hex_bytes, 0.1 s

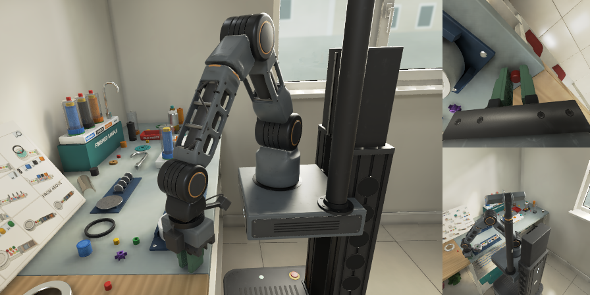R -80 413 442, 0 100 0, 81 0 -58, 15. Base. Camera 427, -1 35 94, 100 4 0

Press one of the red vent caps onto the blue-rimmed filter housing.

800800800800800800FFF800800800
